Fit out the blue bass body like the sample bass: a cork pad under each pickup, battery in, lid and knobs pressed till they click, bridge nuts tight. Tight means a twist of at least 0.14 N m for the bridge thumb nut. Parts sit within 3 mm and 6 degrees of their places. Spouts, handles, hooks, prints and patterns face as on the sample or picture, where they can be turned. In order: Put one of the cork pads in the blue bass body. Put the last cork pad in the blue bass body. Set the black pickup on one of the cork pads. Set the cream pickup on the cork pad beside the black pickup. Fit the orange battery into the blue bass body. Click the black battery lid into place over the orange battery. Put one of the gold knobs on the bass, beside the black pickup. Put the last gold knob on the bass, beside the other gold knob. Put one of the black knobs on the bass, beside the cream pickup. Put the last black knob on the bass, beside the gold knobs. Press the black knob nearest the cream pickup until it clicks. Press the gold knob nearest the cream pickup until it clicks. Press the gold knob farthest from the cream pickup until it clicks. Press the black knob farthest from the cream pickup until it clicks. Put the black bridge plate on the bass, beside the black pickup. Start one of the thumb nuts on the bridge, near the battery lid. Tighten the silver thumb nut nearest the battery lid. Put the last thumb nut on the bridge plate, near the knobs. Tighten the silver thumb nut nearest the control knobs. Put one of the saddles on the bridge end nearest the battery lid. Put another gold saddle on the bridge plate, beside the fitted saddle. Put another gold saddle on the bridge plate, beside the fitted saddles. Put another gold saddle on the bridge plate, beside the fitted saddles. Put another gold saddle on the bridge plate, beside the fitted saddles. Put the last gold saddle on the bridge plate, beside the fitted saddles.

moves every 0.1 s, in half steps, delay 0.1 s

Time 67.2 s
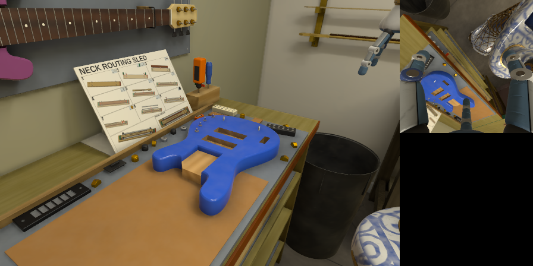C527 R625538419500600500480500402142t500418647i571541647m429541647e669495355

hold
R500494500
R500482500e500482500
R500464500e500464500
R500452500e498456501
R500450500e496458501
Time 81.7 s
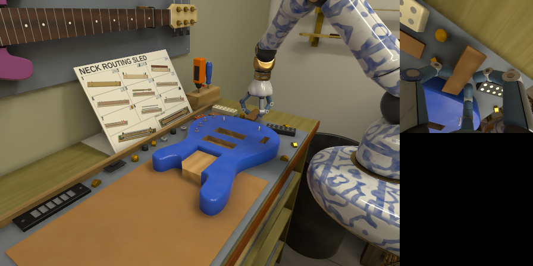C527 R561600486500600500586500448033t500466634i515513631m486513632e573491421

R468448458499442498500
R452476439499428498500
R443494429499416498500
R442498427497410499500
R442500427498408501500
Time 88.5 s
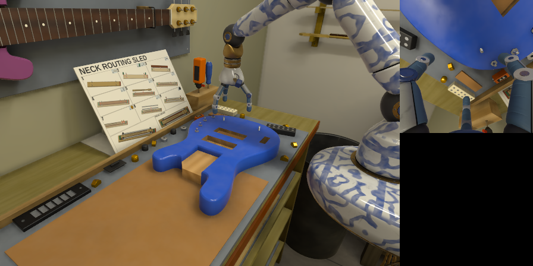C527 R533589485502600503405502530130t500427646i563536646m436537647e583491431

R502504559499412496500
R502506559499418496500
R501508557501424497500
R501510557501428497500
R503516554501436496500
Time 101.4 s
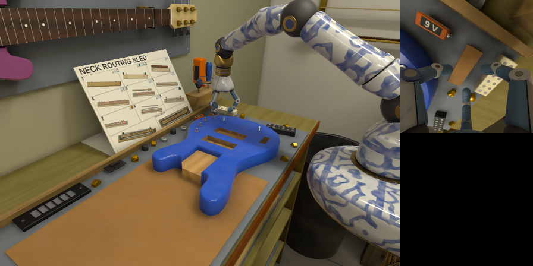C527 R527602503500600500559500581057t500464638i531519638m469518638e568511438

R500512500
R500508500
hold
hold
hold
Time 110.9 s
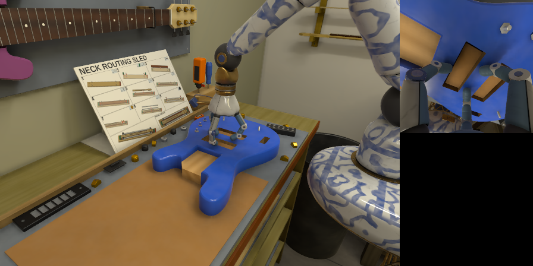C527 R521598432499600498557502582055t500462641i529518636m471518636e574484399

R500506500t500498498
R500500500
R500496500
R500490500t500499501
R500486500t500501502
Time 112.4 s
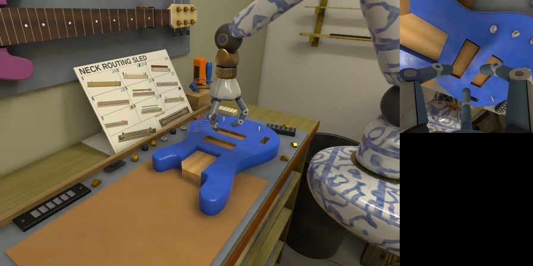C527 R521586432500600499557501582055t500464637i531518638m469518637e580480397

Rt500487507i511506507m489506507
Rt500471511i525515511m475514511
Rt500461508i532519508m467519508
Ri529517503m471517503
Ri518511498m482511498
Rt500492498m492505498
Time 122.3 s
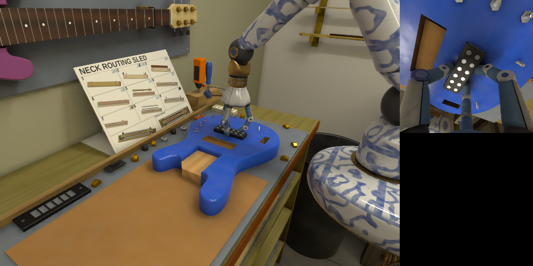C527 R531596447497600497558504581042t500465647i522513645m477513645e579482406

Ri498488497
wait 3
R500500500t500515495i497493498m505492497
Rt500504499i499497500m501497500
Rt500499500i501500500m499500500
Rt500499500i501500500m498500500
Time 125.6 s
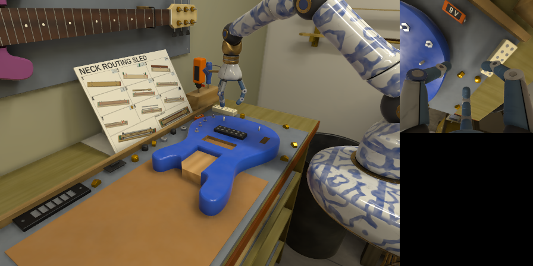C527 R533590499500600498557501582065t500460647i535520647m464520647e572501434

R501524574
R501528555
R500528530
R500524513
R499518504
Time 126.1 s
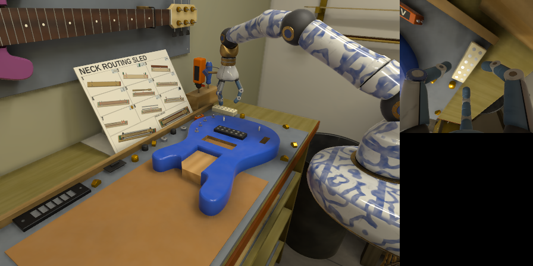C527 R534596517501600499557500582065t500460647i535520647m464520647e572518447

R500516500
R500512500
R500506500
R500502500
hold
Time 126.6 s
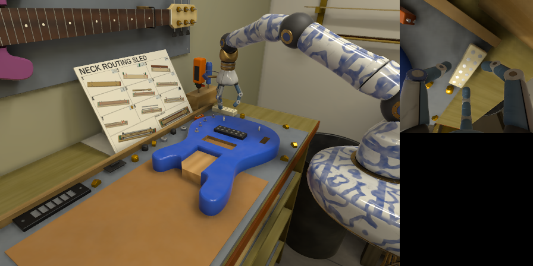C527 R534600518500600500557500582065t500460647i535520647m464520647e571519448

hold
R503502503
R505508509
R505518507
R503526503
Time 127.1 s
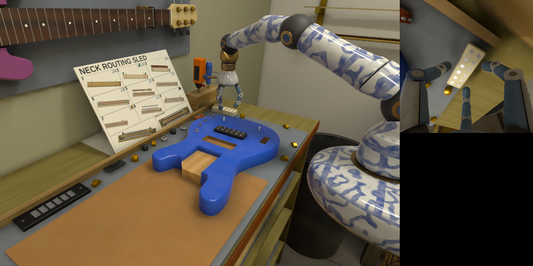C527 R535602519500600500557500582065t500460647i535520647m464520647e572520449

R500522500
R500512500
hold
R500500500
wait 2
Rt500503500i497499500m503498500
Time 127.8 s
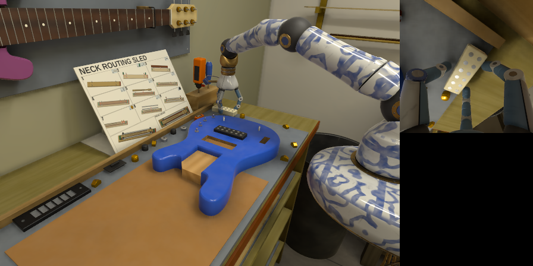C527 R535606519500600500557500582065t500460647i535520647m464520647e571522449

Rt500509500i493496500m508496500
Rt500512500i489494500m511494500
Rt500502499i498499499m503498499
Rt500505498i492495497m508495497
Rt500511496i486491495m514491494
Rt500516495i482489493m519488492
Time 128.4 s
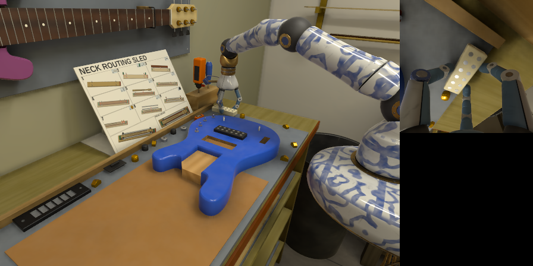C527 R535606519500600500557500582053t500466647i530518647m471518647e571522449

R500494500m515490494
R500488500t500518495i486488494m513489495
R500478500t500519494i490489495m510489495
R501468496i491489496m509488495
R499452485t500517494i491488495
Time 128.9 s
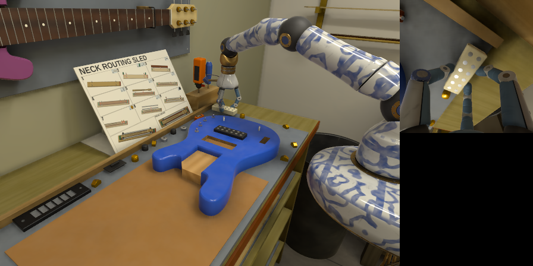C527 R535604519500600500557500582041t500467647i521516644m479516645e571521449

R496442472
R492440443i492487495m509487495
R488446415
R485460395i492487495m508486495
R483476387498500501500
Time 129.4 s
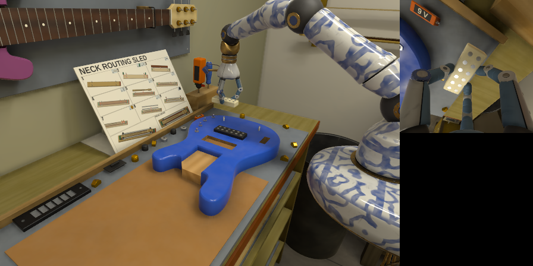C527 R533590507500600501557499582041t500467647i522515645m479515645e572506439

R483488383
R483494383i493487495m507486495
R483496383i487491494m513490494
R483498381
R484498380i491491495m510491495
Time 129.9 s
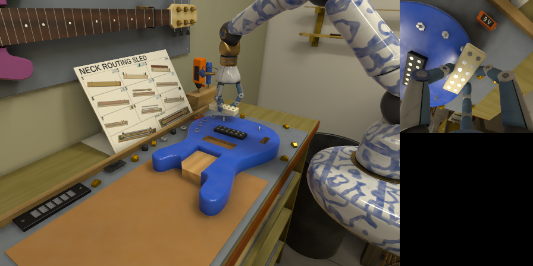C527 R528587479499600500557500582041t500466647i521514645m479514645e574490418

R483496383i495490497m506490496
R483498387
R485500395
R489502410i495489496m505489496
R489502429498498501500
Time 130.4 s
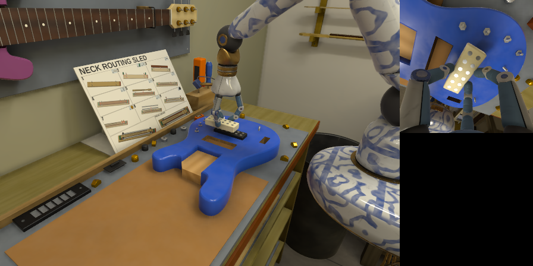C527 R524588447500600500557500582037t500466647i517515644m483515644e578482402

R494504453
R496504472i495488496m505488496
R497508486
R499512496
R500510500i492491495m508491495
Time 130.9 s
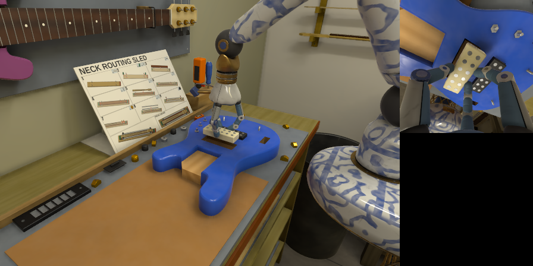C527 R521590432500600500556500583037t500466647i517514644m483514644e578481397

R502506499
hold
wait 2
R500498500
R497500499
R497502497499502503500
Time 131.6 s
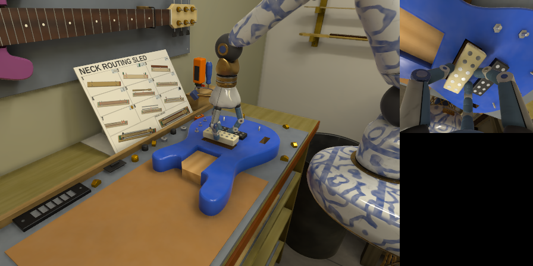C527 R521592432500600500556501583036t500466647i517515643m483515644e577482398

R498502494497502503500
R501502496
R501504497
R500506500
R500504500
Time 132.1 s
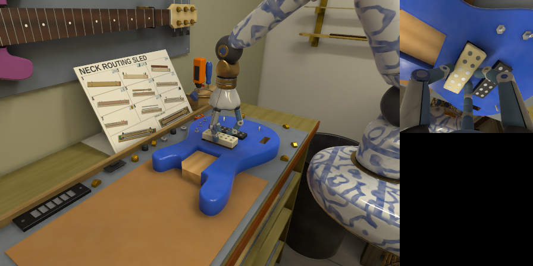C527 R521593431498600498557502582036t500466647i517515643m483515644e577482398

R500504500
R500504500
R502504499
R502504499
R500498500
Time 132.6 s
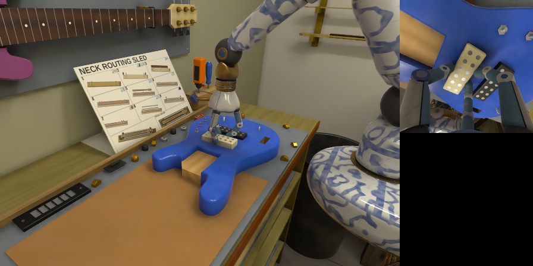C527 R521595431498600498557502582036t500466647i517515644m484515643e576482398

hold
R502494499
hold
hold
hold
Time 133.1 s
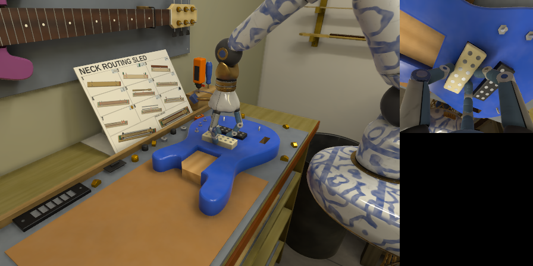C527 R521595431498600498557502582036t500466647i517515643m484515643e576482398

hold
R502494499
R502488499
R500484500
R500488500
R500492500
hold
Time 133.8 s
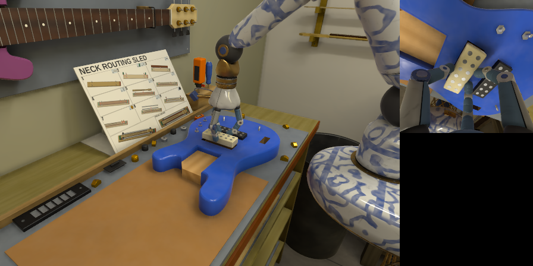C527 R521592431498600498557502582036t500466647i517515643m484515643e577482398

hold
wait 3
R500500500
R500502500498500501500
R500504500
R501504502
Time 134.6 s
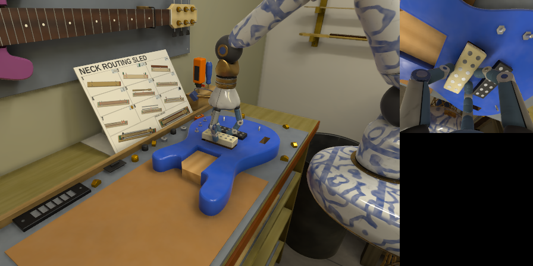C527 R521593431498600498557503582036t500466647i517515643m484515643e577482398

R501504502
R500504500
R500504500
R500504500
R500504500
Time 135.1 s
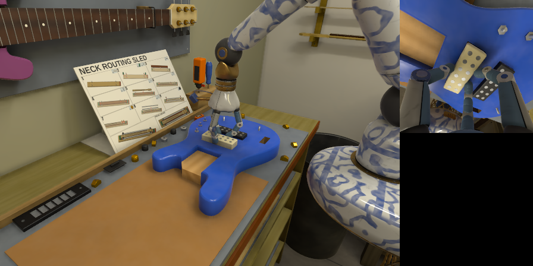C527 R521594431498600498557503582036t500466647i517515643m484515643e576482398

R500504500
R502502499
R502502499
R500504500
R500504500
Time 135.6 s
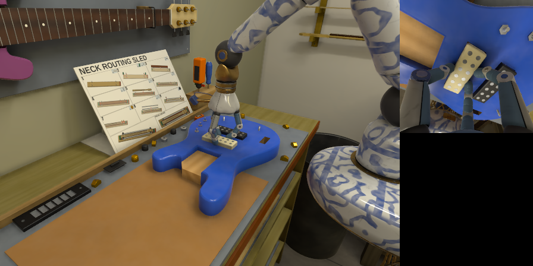C527 R521596431498600498557503582036t500466647i517515643m484515643e576483399

R500498500i493491496m508490495
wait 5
Rt500517495i493492496m509491495
Rt500508498i497496499m504495498
Rt500499500i500500501m499500500
Ri501500500m499500500
Rt500498500i501500500m498500500
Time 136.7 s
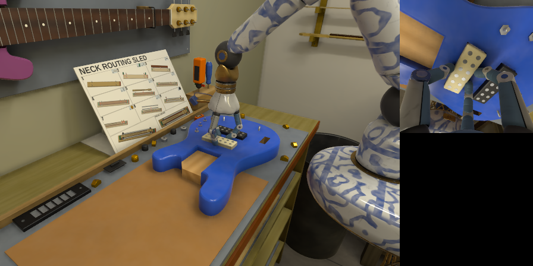C527 R520596431498600497557503582038t500466647i518516644m483516644e575483399

Rt500498500i502500500m498501500
Rt500497500i503501500m497501500
Rt500494500i513504501m487504502
Rt500496500i517505502m486503502
Rt500499500i513503502
Ri506501501m494501501
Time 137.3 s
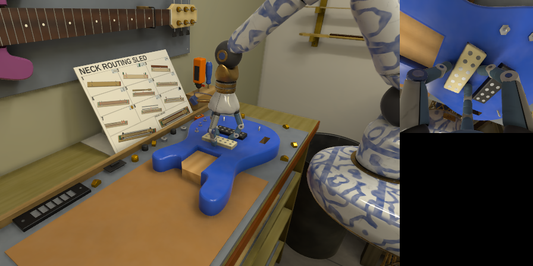C527 R520596431498600497557503582055t500459647i528519645m473519645e575483399

Rm497500501
Rt500501500m498500501
R500496500m498500501
R500492500m497500501
R500488500
R500486500m499500500
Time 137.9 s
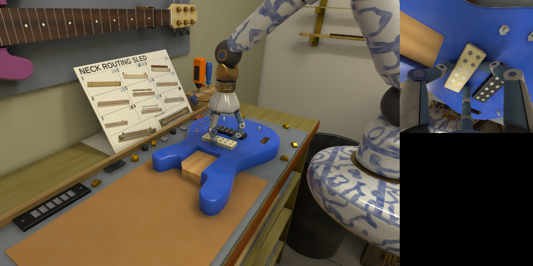C527 R520596431498600497557503582062t500460647i533520646m467520647e576483399

R500478500
R501466502
R501462502
R500466500
R500480500
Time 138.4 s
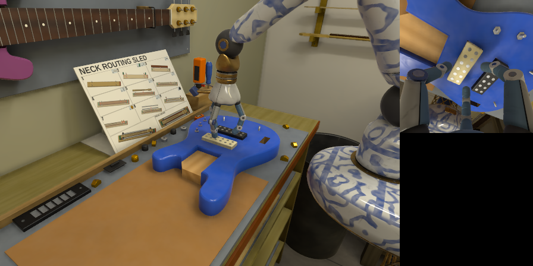C527 R521588431498600498557503582063t500460647i533520646m466519647e579480398

R500492500
hold
hold
R497500510500496500500t500504500i498498501m504498500
R494500524500490500500t500510500i493495501m509496500
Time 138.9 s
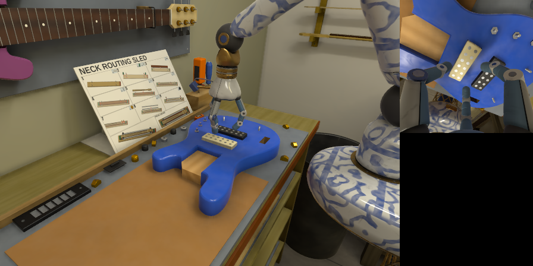C527 R521586431498600498557503582063t500460647i533520646m466519647e581480397

R488500543500476500500t500513500i490494501m511494500
R483500559502460499500t500502499i498499499m503499499
R478500580503444501500t500506498i492496497m508495497
R473500595503432501500t500503500i496498500m503498500
R470502606503422501500t500506499i494496499m506497499
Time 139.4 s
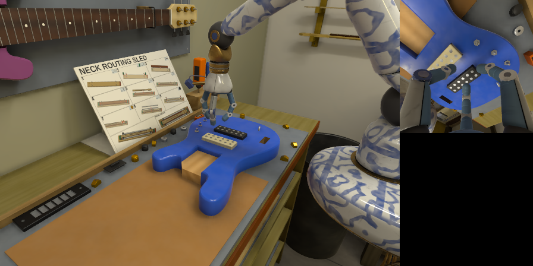C527 R516585447499600498524502597041t500471646i525515646m476514646e576484405

R469502609503414501500t500507498i491495497m508495497
R469504609503412501500t500499500i500499500m500500501
R469508609503414501500t500502500i497498499m503498499
R470516604503420501500t500497502i504502502m496502502
R473524595503432501500
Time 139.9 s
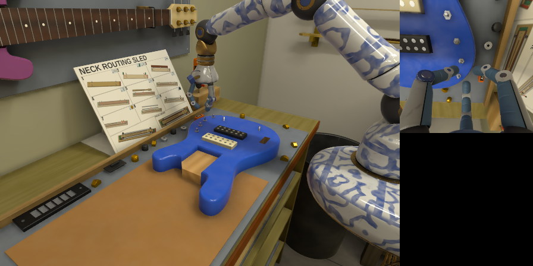C527 R508587477500600499448501585030t500476646i519511645m481511645e568499426

R478534574503448501500
R484540550503464501500m498501501
R491534527503480501500
R495526510
R498520501
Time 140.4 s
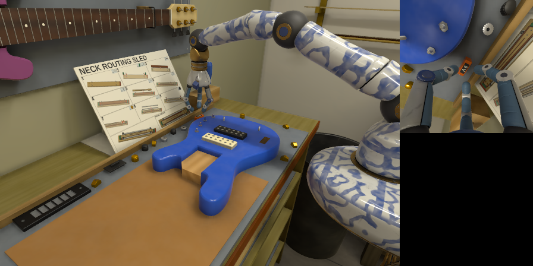C527 R504595492500600500421500561035t500474647i522512646m478513647e564518439

R499516498500500500500
R500510500
R500506500
R500504500
hold
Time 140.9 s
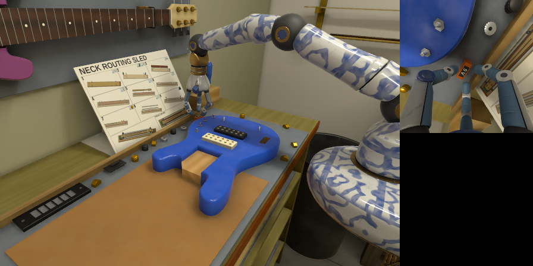C527 R504599492500600500421500561035t500474647i522512646m478513647e563520440

hold
hold
R503502501
R503508503
R503516503
R501522502
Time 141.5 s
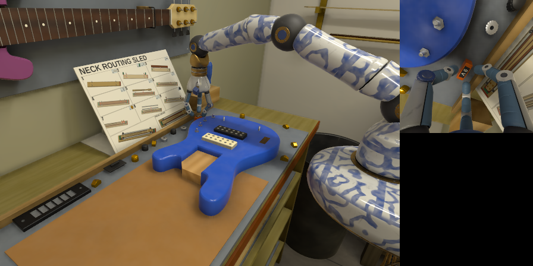C527 R504600493500600500421500561035t500474647i522512646m478513647e563520440

R500518500
hold
R500502500
hold
hold
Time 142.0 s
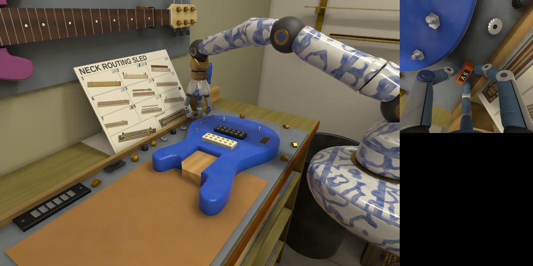C527 R504604493500600500421500561035t500474647i522512646m478513647e563522440

hold
Rt500506500i496498501m505497500
Rt500511500i491495501m509495500
Rt500503499i496498499m504498499
Rt500501500i498499500m502499500
Ri496497499m500500499
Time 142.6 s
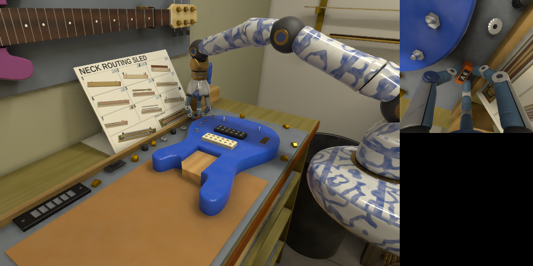C527 R504604493500600500421500561025t500479647i517511647m483511647e563522440

Rt500506499i494496498m506496498
Rt500510496i489493495m511493495
Rt500514494i486492492m515491492
R502496499m512492494
R502492499i491492494m509492495
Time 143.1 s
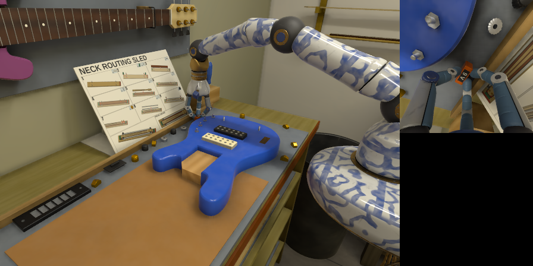C527 R504604493500600500421500561015t500481647i510509645m489509644e563522440

R500484500i495492496m505492496
R500476500t500512495i496491497
R504462494
R510444488i493492496m507493496
R526436472
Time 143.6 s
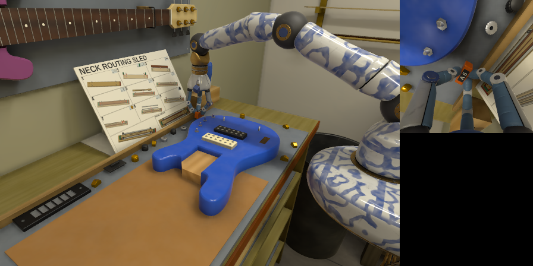C527 R505597492500600500421500561014t500481647i510509644m491509644e564518439

R547440449500498500500
R567456427
R580478414499498498500
R584492408497498499500
R585498406497496499500
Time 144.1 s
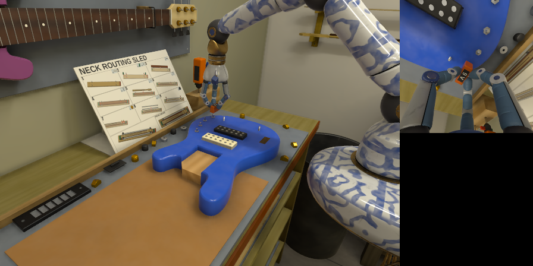C527 R518586477499600501420499560013t500481647i509509645m491509644e575494427

R584498404
R583498406499498498500
R584500408
R581502411497498499500
R571502421i493492495m505492496
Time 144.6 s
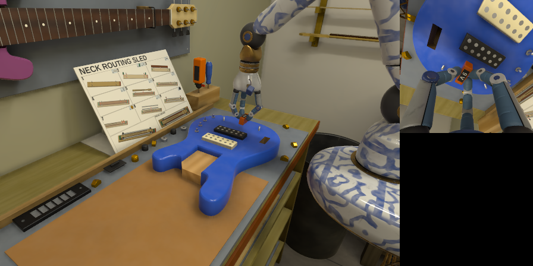C527 R543586449499600501418499558013t500481647i509509644m491509644e593476411

R558504437499498496500
R543506453
R527506469
R515508482
R505512492
